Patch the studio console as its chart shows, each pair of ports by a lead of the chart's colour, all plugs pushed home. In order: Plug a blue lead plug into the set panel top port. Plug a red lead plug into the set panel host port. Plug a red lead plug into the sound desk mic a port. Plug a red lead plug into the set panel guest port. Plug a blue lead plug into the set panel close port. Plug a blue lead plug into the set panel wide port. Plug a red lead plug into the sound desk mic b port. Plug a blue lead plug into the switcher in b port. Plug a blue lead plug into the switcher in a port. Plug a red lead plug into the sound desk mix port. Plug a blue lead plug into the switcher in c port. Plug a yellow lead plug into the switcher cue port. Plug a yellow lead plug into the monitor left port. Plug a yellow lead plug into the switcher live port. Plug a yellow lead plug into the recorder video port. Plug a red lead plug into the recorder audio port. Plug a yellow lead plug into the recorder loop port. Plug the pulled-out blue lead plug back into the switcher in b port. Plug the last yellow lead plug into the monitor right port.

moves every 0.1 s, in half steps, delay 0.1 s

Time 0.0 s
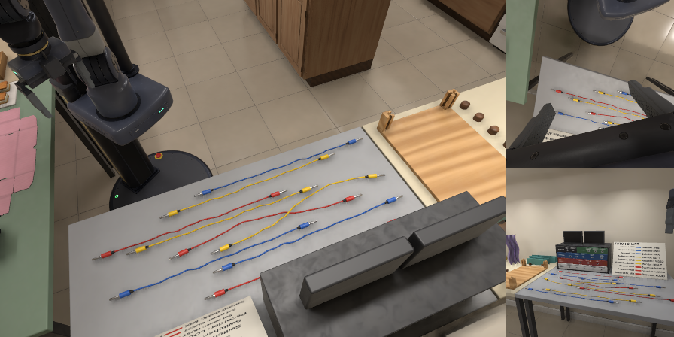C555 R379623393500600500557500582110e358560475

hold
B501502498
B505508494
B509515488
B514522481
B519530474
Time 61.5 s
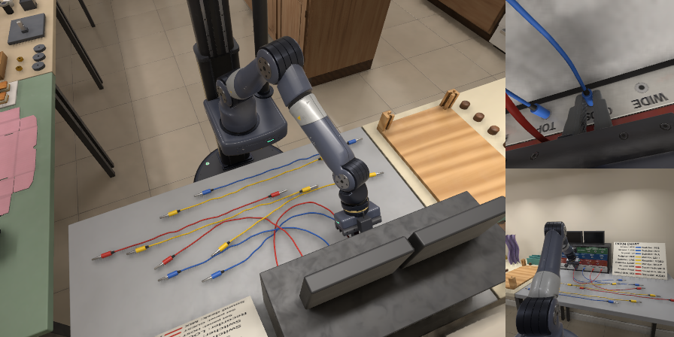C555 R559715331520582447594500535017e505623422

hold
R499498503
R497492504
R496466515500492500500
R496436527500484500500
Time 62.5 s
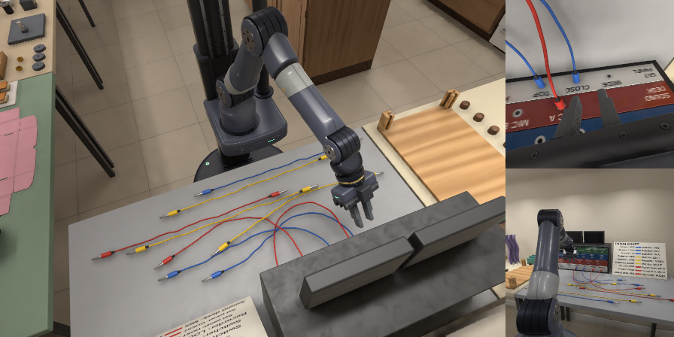C555 R559693348535582455578500562026e494608437

R510470596500462500500
R511482602500462500500
R511494602502464499500
R514502603502464499500
R515510605501462502500
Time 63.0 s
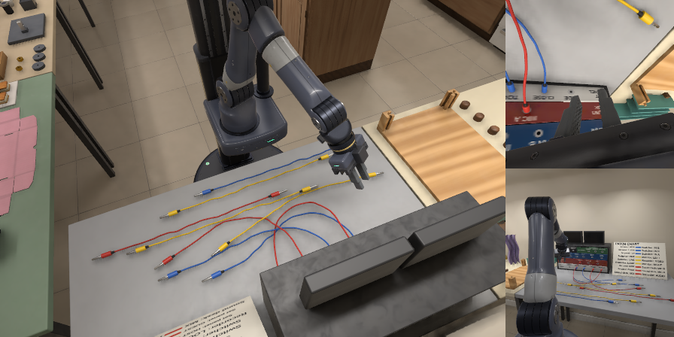C555 R562689375549582470553500585026e486601452

R514518603501462502500
R514522603502462499500
R513526601502462499500
R513530597500464500500
R513534597500464500500
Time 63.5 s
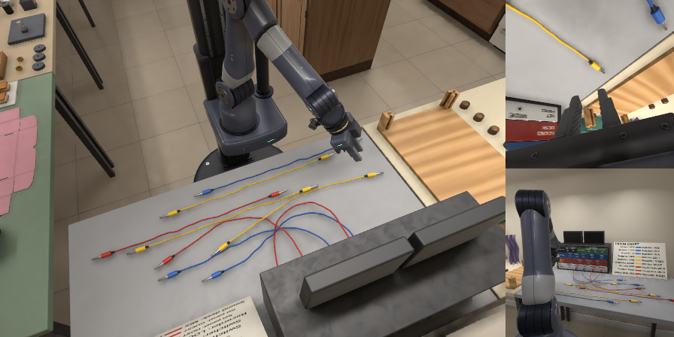C555 R566695402556582488520501598026e483599459

R513538597500462500500
R514540594502462499500
R514542589502462499500
R510544578500464500500
R508544565500466500500
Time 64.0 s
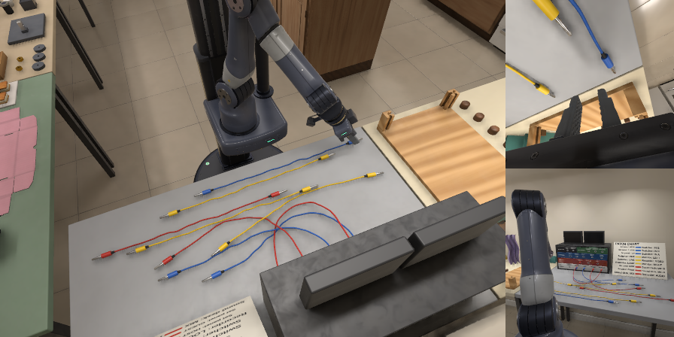C555 R569707427557582508485501599026e487599460

R504532543503474501500
R502520521502482499500
R500508509500490500500
hold
hold
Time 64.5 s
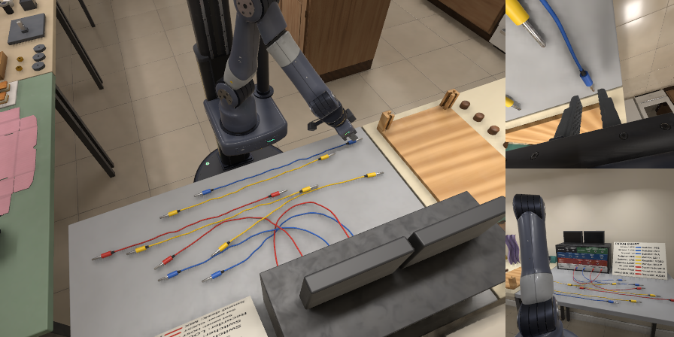C555 R570712434554582517470500596026e492601457

hold
hold
R499500498
hold
R499500498
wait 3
R501520502500496500500
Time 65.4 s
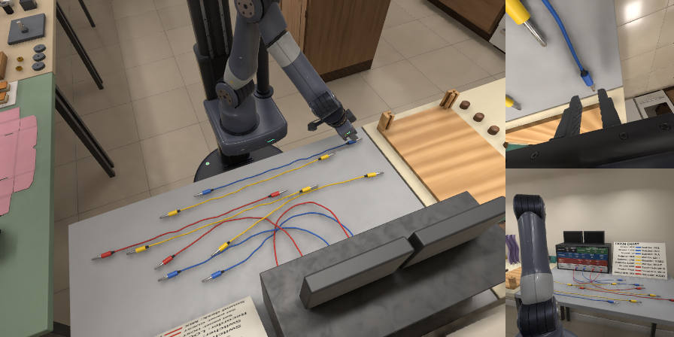C555 R570712433554582517471500596026e492601457

R504538504500490500500
R506540504500492500500
R505532502499496498500
R504524503
R501514502
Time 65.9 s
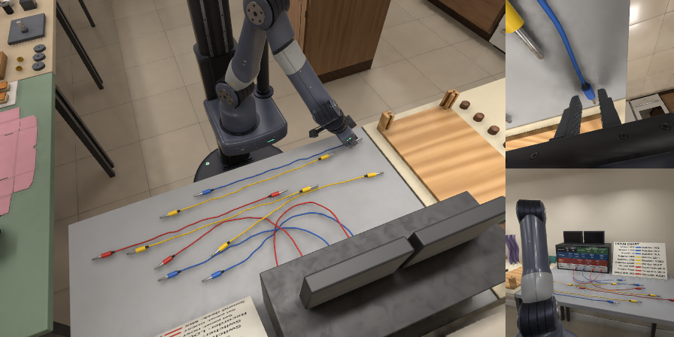C555 R572721434554582520465500594026e499604452

hold
hold
hold
R500500500500500500474
hold
hold
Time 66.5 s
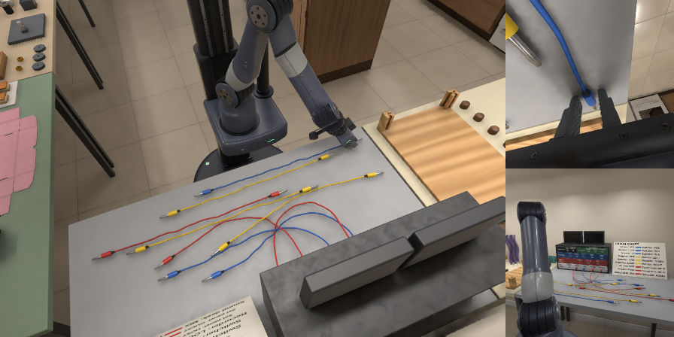C555 R572722434554582520465500594021e500605452

R499500498500500500500
hold
hold
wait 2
R499478489500510500500
R500456478500522500500
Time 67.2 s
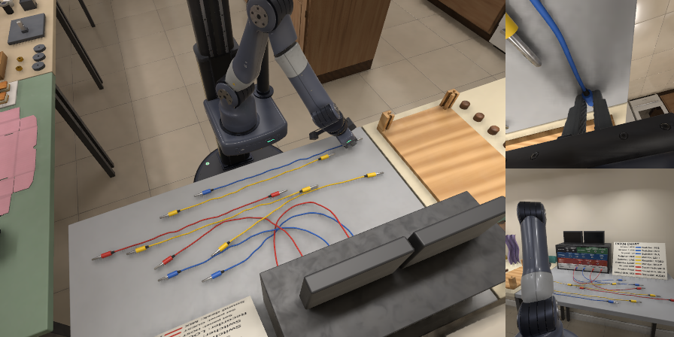C555 R572722434554582519466500594012e499604452

R499444462500530500500
R498444447500534500500
R498448434500536500500
R499452427500538500500
R499458422500538500500
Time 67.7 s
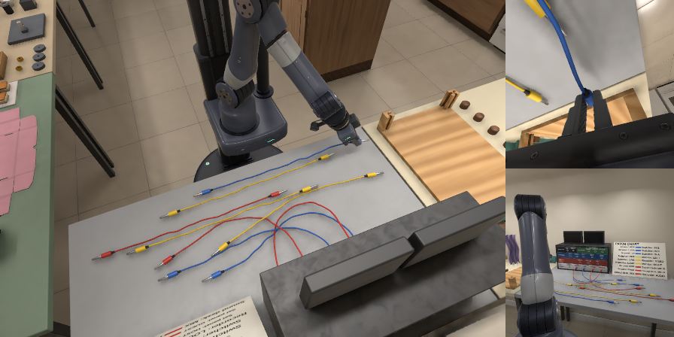C555 R572709422557582504492500600012e491601457

R501460417500538500500
R500466415500538500500
R500472415499538498500
R499478413499538498500
R500482411498538501500
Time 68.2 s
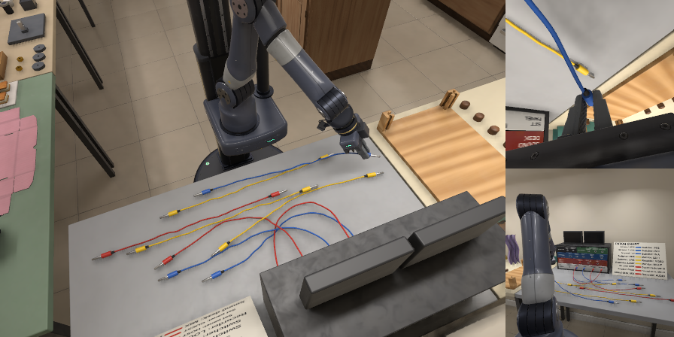C555 R573698397555582482531499595012e490601454

R500488411498538501500
R501492412500538500500
R501500412500538500500
R501510412500538500500
R501522417499538498500
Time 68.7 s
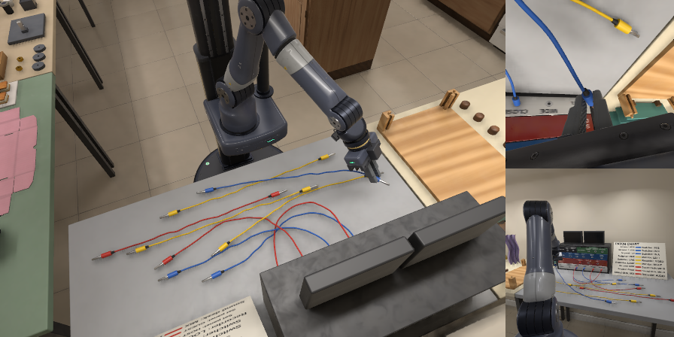C555 R574697372544582464563500578012e497606445

R502532420499538498500
R503542431498538501500
R502548441498538501500
R502550459499536498500
R501550470499534498500
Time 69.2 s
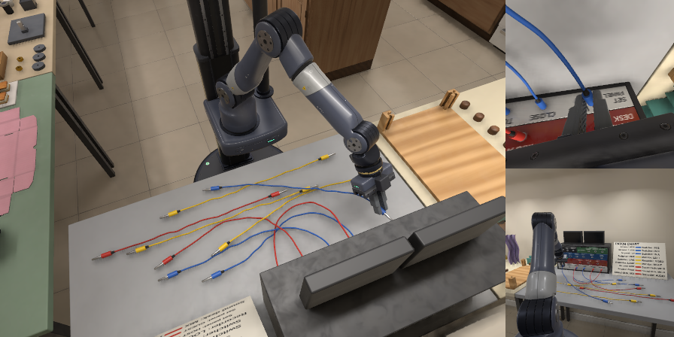C555 R575708353529582451586500551012e508616434

R501538484500528500500
R500524491500518500500
R498510496500508500500
hold
hold
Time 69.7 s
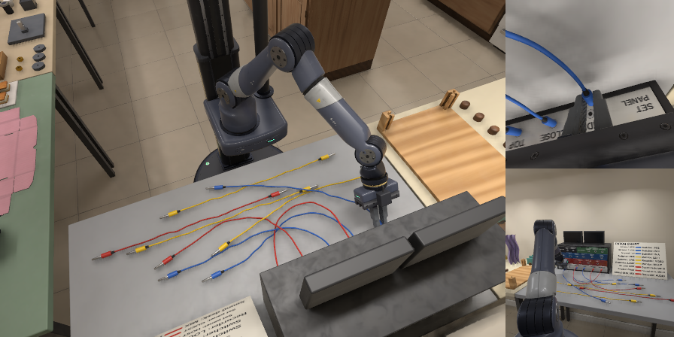C555 R575716349520582446594500535012e513621431

hold
hold
hold
R497498504
hold
hold
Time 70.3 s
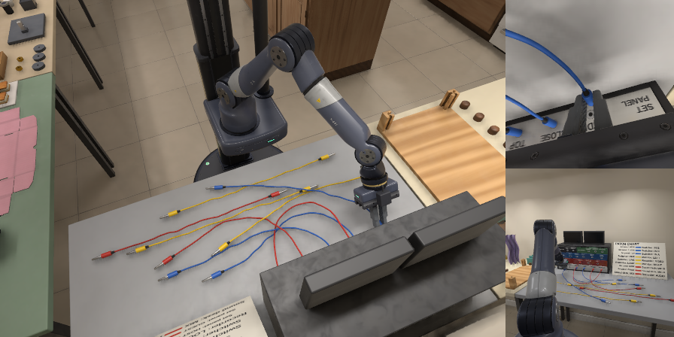C555 R575716350520582446594500535012e512620431

hold
hold
R494496492
R487496484
R488496481
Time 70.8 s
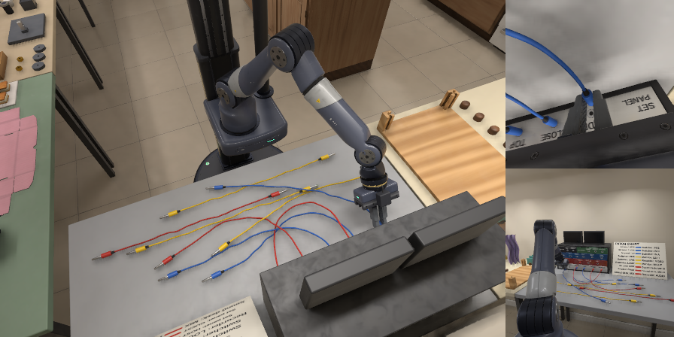C555 R574716348520582447594500535012e512621430

R491496482
R496496484
R501498484
R504498482
R505498479
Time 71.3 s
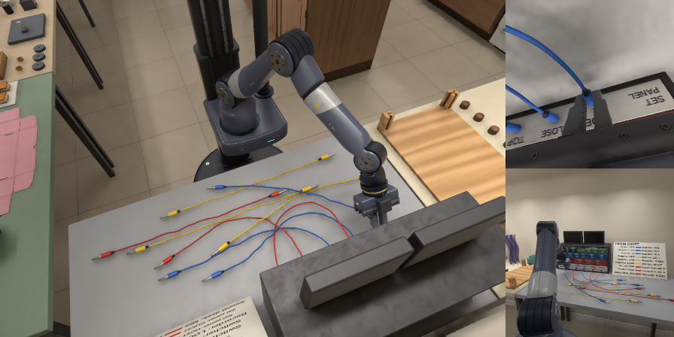C555 R574715343520582446594500535012e512623427

R507496479
R507496479
R508498476
R508498476
R508496476
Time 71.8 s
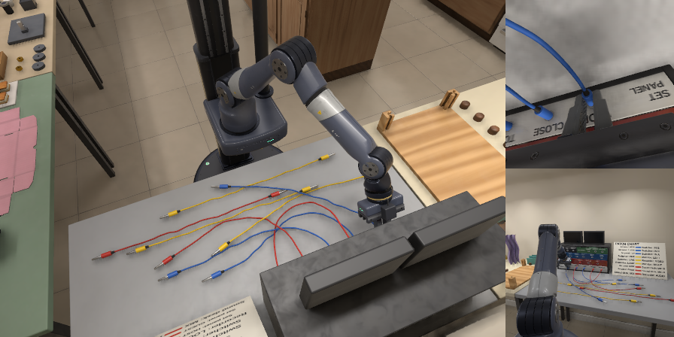C555 R576715338519583447594500535012e514626424

R506496481
R504496485
hold
hold
hold
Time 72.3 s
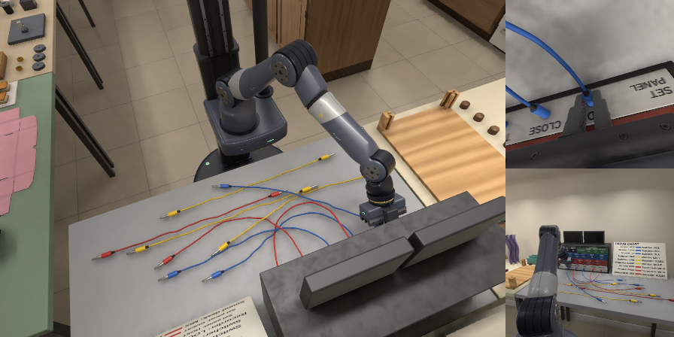C555 R576715337519583448594500535012e514627424

hold
hold
hold
R502496495
R499496498496502497514
R498496501
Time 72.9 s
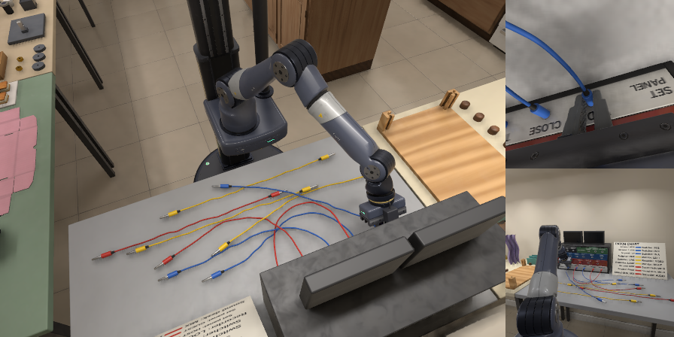C555 R576715337519583447594500535013e514627424

R498496501497500499500
hold
R496494502
R487468509500504500500
R474438515500510500500
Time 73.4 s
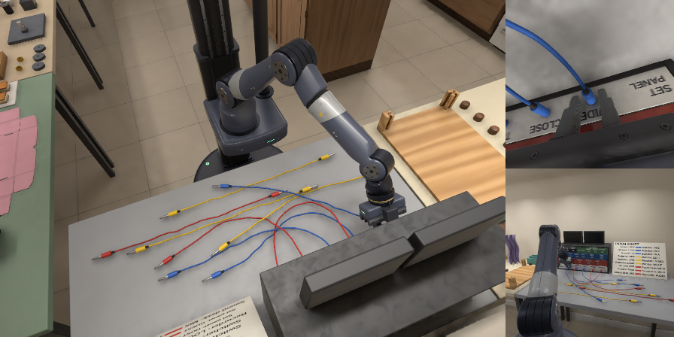C555 R575713338519582446594500534026e513625425

R457420517500516500500
R441422512500520500500
R423432507500522500500
R411446505500522500500
R400456501500522500500
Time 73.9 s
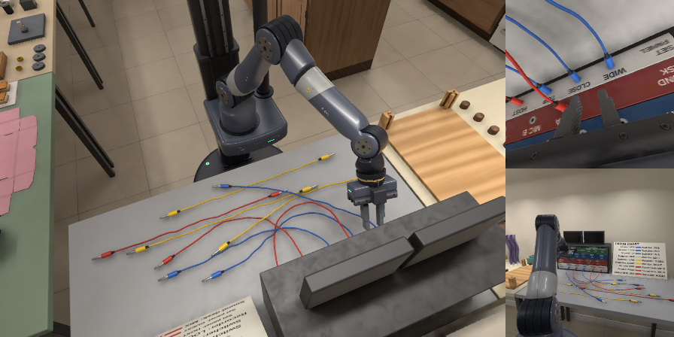C555 R558694340509582443599500516026e502613434

R399468500500522500500
R394480500500522500500
R392486499500522500500
R392492499501522502500
R394496498501522502500
